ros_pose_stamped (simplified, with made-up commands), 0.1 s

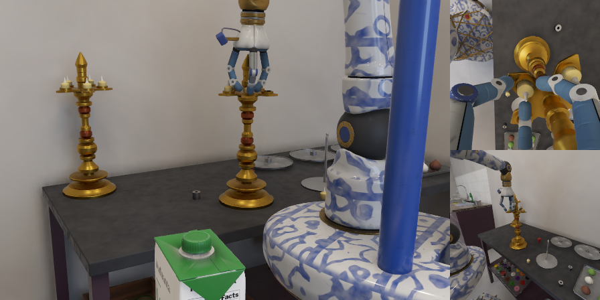R 423 -120 316, 5 1 -100, 71 -70 3, 33, tips 0 -25 147, 21 12 146, -21 12 146. Base. Camera -281 827 443, 62 -75 -24, -77 -64 0
pose: {position: {x: 0.4228, y: -0.1195, z: 0.3158}, orientation: {x: 0.923, y: 0.385, z: 0.023, w: 0.004}}
gripper: {position: 0.0334}
thumb: {thumb_x: 0.0000, thumb_y: -0.0250, thumb_z: 0.1467}
index: {index_x: 0.0211, index_y: 0.0122, index_z: 0.1464}
middle: {middle_x: -0.0213, middle_y: 0.0125, middle_z: 0.1463}
base: {forward: 0.0000, left: 0.0000, turn_left: 0.000}

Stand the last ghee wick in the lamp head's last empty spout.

pose: {position: {x: 0.4140, y: -0.1117, z: 0.3313}, orientation: {x: 0.923, y: 0.385, z: 0.023, w: 0.005}}
gripper: {position: 0.0335}
thumb: {thumb_x: 0.0000, thumb_y: -0.0251, thumb_z: 0.1466}
index: {index_x: 0.0213, index_y: 0.0121, index_z: 0.1463}
middle: {middle_x: -0.0210, middle_y: 0.0121, middle_z: 0.1463}
base: {forward: 0.0002, left: 0.0000, turn_left: 0.000}
